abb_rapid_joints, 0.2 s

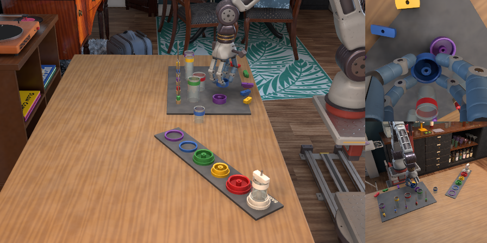R joints 0 18 114 -1 48 -49, 784 -3 82, 1 -1 -100, 66 75 0, 27, tips 19 -21 146, 18 21 146, -18 22 146, -18 -22 146. Torso joints 344. Base. Camera 943 1577 772, -1 -88 -48, -100 0 1
MoveAbsJ [0.1,18.3,113.5,-0.6,47.7,-48.6], vmax, fine, tool0;
g_MoveTo 26.5;
Set_thumb [18.6,-21.0,146.1];
Set_index [18.4,21.5,145.8];
Set_middle [-18.4,22.0,146.1];
Set_ring [-18.4,-21.7,146.2];
Set_torso [344.4];
Set_base [0.0,0.0,0.0];

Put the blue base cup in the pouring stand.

MoveAbsJ [-5.5,19.8,109.6,-0.4,50.1,-43.2], vmax, fine, tool0;
g_MoveTo 11.7;
Set_thumb [18.3,-10.4,142.7];
Set_index [18.4,7.5,140.8];
Set_middle [-18.4,6.7,140.9];
Set_ring [-18.4,-5.5,140.8];
Set_base [0.0,0.1,0.0];
